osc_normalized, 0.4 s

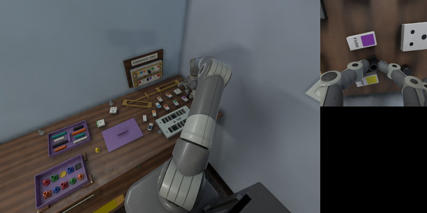R 551 -522 35, 5 -1 -100, 99 -16 5, 14, tips 0 -20 175, 30 115 165, 0 17 178, -30 113 167. Base. Camera 5 113 843, 54 -36 -76, -55 -83 0

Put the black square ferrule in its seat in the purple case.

[-0.014, 0.173, 0.252, -0.002, -0.002, -0.032, 1.00, 0.000, 0.000, 0.000, 0.000, -0.015, 0.010, 0.000, 0.000, 0.000, 0.000, -0.004, 0.007, 0.000, 0.000, 0.000]
